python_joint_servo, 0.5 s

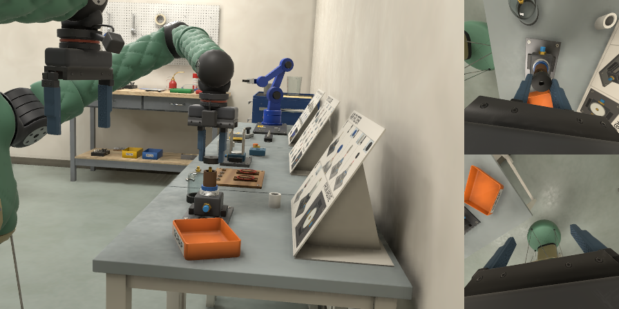R joints 120 49 -89 126 -61 97 -95, 541 -144 1060, 0 0 -100, -10 -100 0, 110. L joints 136 53 -127 122 114 -79 155, 625 252 950, 0 0 -100, 99 11 0, 37. Torso joints 454. Camera 1039 -846 1166, -31 93 -17, 95 32 5
right.servo_j([2.092, 0.848, -1.562, 2.194, -1.065, 1.686, -1.664])
right.gripper.move(0.110)
left.servo_j([2.382, 0.917, -2.210, 2.132, 1.987, -1.373, 2.697])
left.gripper.move(0.037)
torso.move(0.454)

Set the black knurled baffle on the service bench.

right.servo_j([2.091, 0.848, -1.562, 2.195, -1.066, 1.686, -1.664])
left.servo_j([2.270, 0.799, -2.196, 1.954, 1.977, -1.331, 2.558])
left.gripper.move(0.027)
